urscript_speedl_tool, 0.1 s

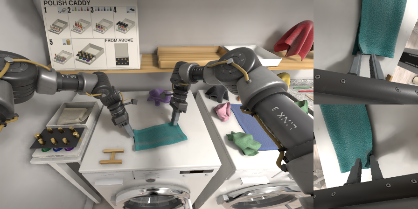R 92 522 459, -16 91 -38, -24 34 91, 20. L -124 531 392, 39 87 -30, 23 -41 -88, 20. Base. Head -3 41. Camera 557, 0 66 75, 100 0 0

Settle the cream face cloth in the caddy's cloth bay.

speedl(in_tool([-0.010, 0.008, -0.016, -0.08, -0.02, -0.01]), a=5) # right
rq_move(208) # right
speedl(in_tool([-0.014, -0.006, -0.018, 0.00, 0.00, 0.00]), a=5) # left
rq_move(210) # left
set_base([0.000, 0.000, 0.00])
set_head([0.00, 0.00])
